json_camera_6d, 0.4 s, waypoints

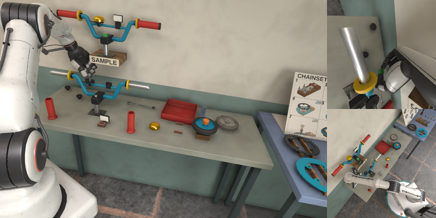R -399 -144 1072, 49 86 15, -22 -5 97, 9, tips 24 45 154, 25 87 156, 9 64 89, -14 61 80, -31 60 72. Base. Camera 1377, 10 -85 -52
{"arm": {"position": [-0.399, -0.144, 1.072], "rotation": [-0.843, 0.512, -0.165, -0.220, -0.047, 0.974], "gripper": 0.009, "thumb": [0.024, 0.045, 0.154], "index": [0.025, 0.087, 0.156], "middle": [0.009, 0.064, 0.089], "ring": [-0.014, 0.061, 0.080], "little": [-0.031, 0.060, 0.072]}, "base": [0.000, 0.000, 0.000]}

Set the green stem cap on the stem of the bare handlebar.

{"arm": {"position": [-0.406, -0.171, 1.035], "rotation": [-0.644, 0.553, -0.528, -0.600, 0.063, 0.798], "gripper": 0.000, "thumb": [0.025, 0.052, 0.152], "index": [0.026, 0.080, 0.153], "middle": [0.009, 0.064, 0.089], "ring": [-0.014, 0.061, 0.079], "little": [-0.030, 0.060, 0.072]}, "base": [0.000, 0.000, 0.000]}
